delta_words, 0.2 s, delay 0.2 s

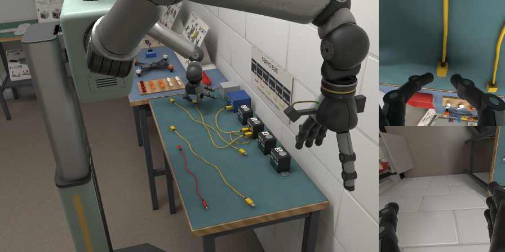R 248 455 626, 0 100 0, -23 0 97, 126, tips 0 -75 145, 23 74 147, 0 74 147, -23 74 147. L -26 855 1760, -4 84 54, -98 6 -17, 24, tips 0 22 145, 23 -103 129, 0 -20 147, -23 -103 129. Base. Camera 888, -3 50 87, 100 6 0

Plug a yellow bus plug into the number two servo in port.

R right 0 L down 16 tipaway 0 open 1t500501500i500499500m500500500r500500500 B500500500
